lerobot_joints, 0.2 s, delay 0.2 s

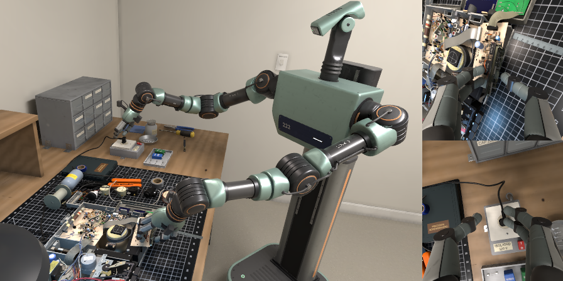R joints 23 53 83 -148 85 -44, 558 -632 102, 35 -36 -87, -79 -61 -7, 37, tips 0 -28 145, 12 27 146, -12 27 146. L joints 58 -16 34 -162 75 160, 706 -42 43, 20 -49 -85, -82 39 -42, 28, tips 0 23 145, 12 -22 146, -12 -22 146. Torso joints 645. Camera 1020 545 668, -59 -69 -42, -79 61 10
{"right_j1.pos": 22.7, "right_j2.pos": 53.0, "right_j3.pos": 83.3, "right_j4.pos": -147.8, "right_j5.pos": 84.9, "right_j6.pos": -44.2, "right_grip.pos": 30, "right_thumb_x.pos": 0.0, "right_thumb_y.pos": -27.6, "right_thumb_z.pos": 145.4, "right_index_x.pos": 11.5, "right_index_y.pos": 26.9, "right_index_z.pos": 146.4, "right_middle_x.pos": -11.5, "right_middle_y.pos": 27.0, "right_middle_z.pos": 146.5, "left_j1.pos": 58.2, "left_j2.pos": -15.8, "left_j3.pos": 34.2, "left_j4.pos": -161.6, "left_j5.pos": 75.0, "left_j6.pos": 160.1, "left_grip.pos": 22, "left_thumb_x.pos": 0.0, "left_thumb_y.pos": 23.0, "left_thumb_z.pos": 145.4, "left_index_x.pos": 11.5, "left_index_y.pos": -21.8, "left_index_z.pos": 146.4, "left_middle_x.pos": -11.5, "left_middle_y.pos": -21.8, "left_middle_z.pos": 146.4, "t1.pos": 645.2}

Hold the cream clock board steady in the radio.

{"right_j1.pos": 22.4, "right_j2.pos": 52.5, "right_j3.pos": 83.1, "right_j4.pos": -148.2, "right_j5.pos": 84.1, "right_j6.pos": -42.8, "right_grip.pos": 30, "right_thumb_x.pos": 0.0, "right_thumb_y.pos": -27.9, "right_thumb_z.pos": 144.9, "right_index_x.pos": 11.5, "right_index_y.pos": 26.3, "right_index_z.pos": 145.9, "right_middle_x.pos": -11.5, "right_middle_y.pos": 26.9, "right_middle_z.pos": 146.5, "left_j1.pos": 58.2, "left_j2.pos": -15.8, "left_j3.pos": 34.2, "left_j4.pos": -161.6, "left_j5.pos": 75.0, "left_j6.pos": 160.1, "left_grip.pos": 22, "left_thumb_x.pos": 0.0, "left_thumb_y.pos": 22.9, "left_thumb_z.pos": 145.8, "left_index_x.pos": 11.5, "left_index_y.pos": -21.6, "left_index_z.pos": 146.1, "left_middle_x.pos": -11.5, "left_middle_y.pos": -21.6, "left_middle_z.pos": 146.1, "t1.pos": 645.2}
